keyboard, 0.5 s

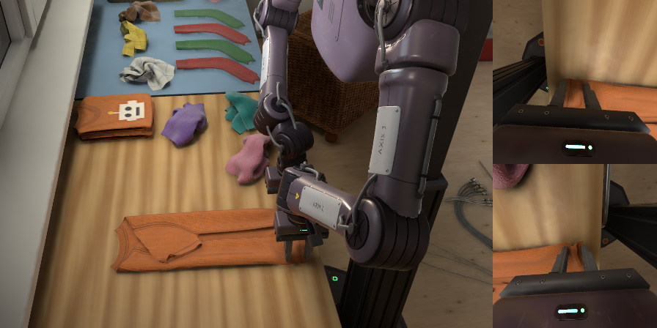R 123 940 940, 0 100 0, 99 0 12, 26. L 138 940 797, 0 100 1, -99 0 -11, 32. Base. Camera 1717, 2 65 76, 100 -3 0

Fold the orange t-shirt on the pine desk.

R> a4 s1 x10 L> a4 f1 x15
